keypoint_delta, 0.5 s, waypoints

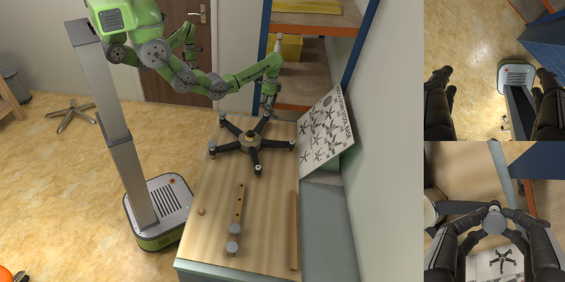R 272 861 1148, 0 100 0, 52 0 85, 18, tips 20 -16 146, 18 18 146, -18 17 146, -18 -17 146. L -144 850 1494, 0 100 0, 48 0 -88, 126, tips 18 74 147, 18 -74 147, -18 -74 147, -18 74 147. Base. Camera 991, -1 70 72, 100 2 0

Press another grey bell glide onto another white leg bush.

R500514500508500513493500486t498514495i503480491m502479491r502521491 L500500499i500500500m500500500 B499500500
